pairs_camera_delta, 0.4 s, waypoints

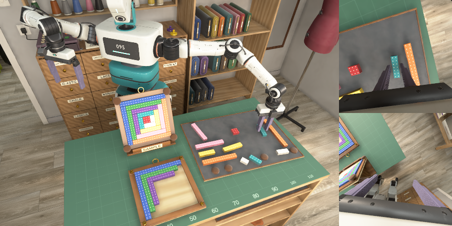R -458 -139 1036, 0 74 67, -93 -24 27, 128. L 515 85 1251, 0 74 68, 99 -9 10, 35. Base. Camera 939, 0 -74 -68

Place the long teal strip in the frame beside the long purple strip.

L: position x=+0 y=+0 z=+0 grip=-35 | base forward=+0 left=+0 turn_left=+0.0
